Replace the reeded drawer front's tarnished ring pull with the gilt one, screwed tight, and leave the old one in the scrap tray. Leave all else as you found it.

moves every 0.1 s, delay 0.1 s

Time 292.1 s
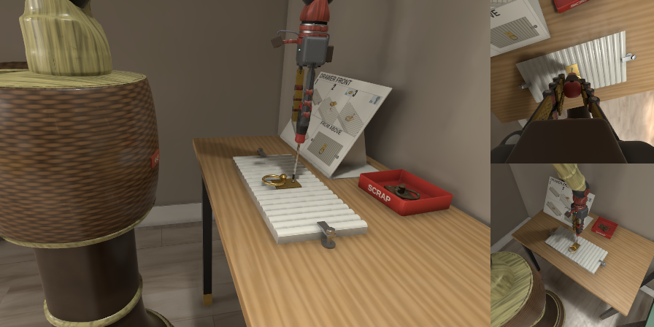C522 R535538436500600500512500401031e467390429

R498498501500443500500
R498498501500443500500
R498498501501443500500
R497498501501443500500
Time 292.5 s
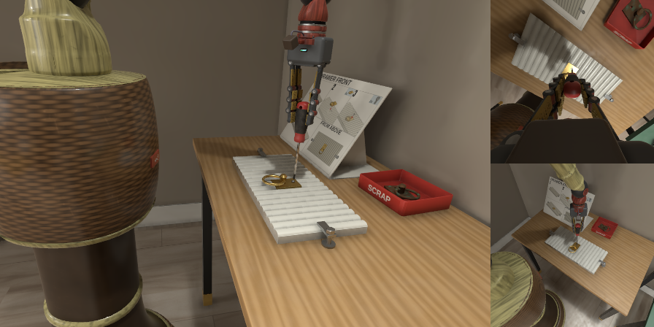C522 R535538437500600500583500444031e466390430

R496498500500443500500
R495498499500443500500
R495499499500447500500
R497503499500467500500
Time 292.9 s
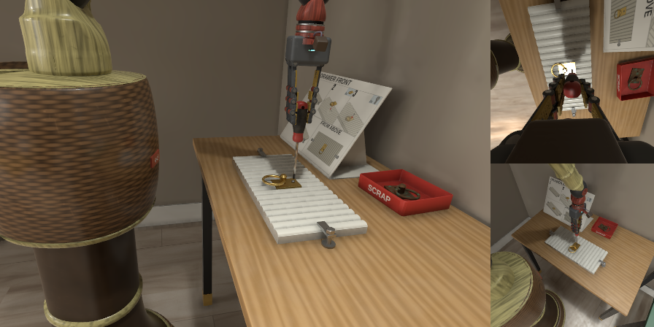C522 R534538437500600500597500526031e465389430

R498506499500488500500
R499504499
hold
hold
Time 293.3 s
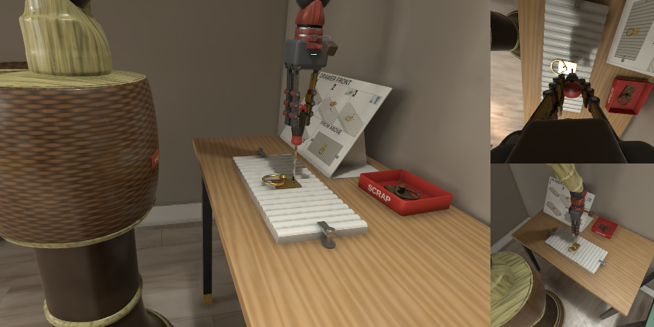C522 R533540437500600499590501544031e467390430

hold
R500500499500524500500
R501501499500549500500
R502501499500558500500
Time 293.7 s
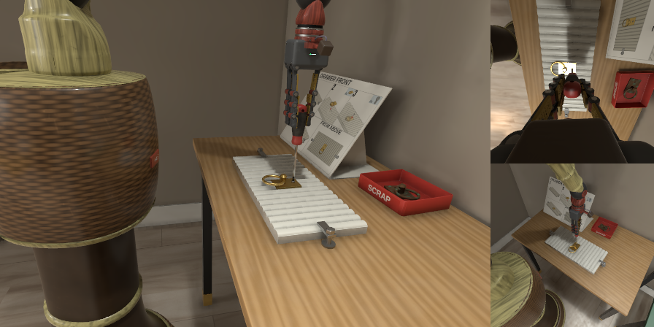C522 R534540437500600499598500521031e467390430

R501501498500559499500
R501501497500559499500
R501501496500559499500
R501502496500559500500
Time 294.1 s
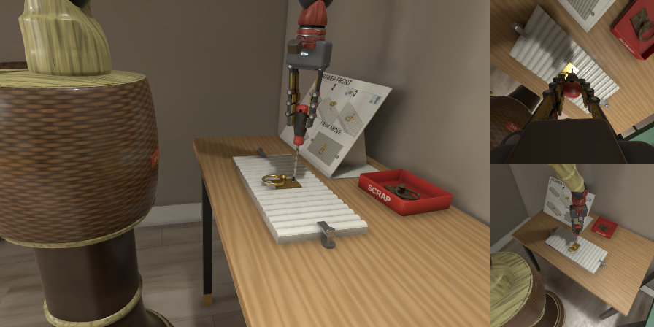C522 R535540437500600500579500438031e467391430

R500502496499557500500
R499502497499547499500
R498502497499537499500
R498502497499532499500
